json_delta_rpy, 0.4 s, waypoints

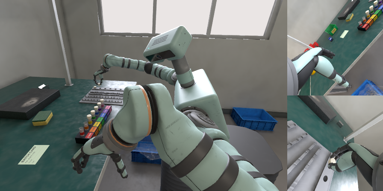R 748 -339 66, 0 0 -100, 100 -4 0, 14, tips 12 26 104, 20 52 105, 5 53 105. L 355 433 194, 0 0 -100, -100 0 0, 81, tips 13 10 103, 18 -89 104, 3 -90 105. Base. Camera 224 648 494, 17 -88 -44, -98 -19 1

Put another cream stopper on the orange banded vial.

{"right": {"position": {"x": -44.1, "y": 129.0, "z": 51.8}, "rotation": {"roll": 0.0, "pitch": 0.4, "yaw": 14.5}, "grip": 0.00, "thumb": {"thumb_x": 1.5, "thumb_y": 13.6, "thumb_z": -4.3}, "index": {"index_x": -0.6, "index_y": -7.9, "index_z": -1.9}, "middle": {"middle_x": -0.1, "middle_y": -5.7, "middle_z": -2.0}}, "left": {"position": {"x": 0.0, "y": 0.5, "z": -0.4}}, "base": {"forward": 0.0, "left": -0.1, "turn_left": 0.0}}
